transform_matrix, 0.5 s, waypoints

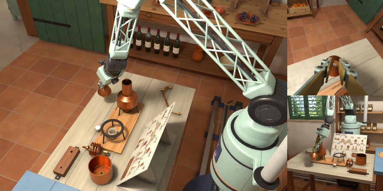R 847 -199 186, 42 -33 -85, -52 -85 7, 23. Camera 281 789 1195, 22 -68 -70, -94 -33 3
matrix: 0.742 -0.522 0.420 0.847 -0.412 -0.850 -0.327 -0.199 0.528 0.070 -0.846 0.186; gripper: 0.023

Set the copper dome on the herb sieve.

matrix: 0.759 -0.278 0.588 0.771 -0.170 -0.957 -0.233 -0.188 0.628 0.077 -0.774 0.364; gripper: 0.010
